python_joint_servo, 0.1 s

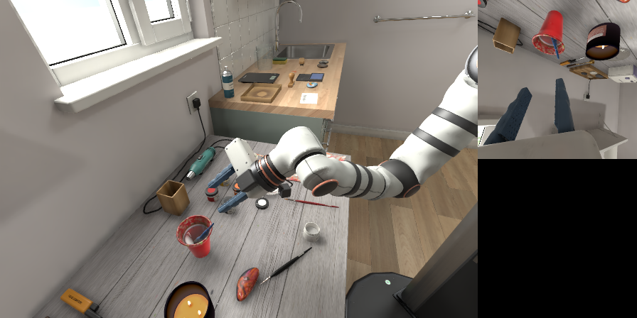R joints 22 6 100 -10 -74 -13, 572 -304 973, 72 -26 -64, -3 92 -40, 52. Torso joints 794. Camera 632 22 1345, -25 -76 -60, -92 38 -9
arm.servo_j([0.375, 0.111, 1.753, -0.167, -1.296, -0.231])
arm.gripper.move(0.052)
torso.move(0.794)

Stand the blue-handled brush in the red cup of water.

finish()
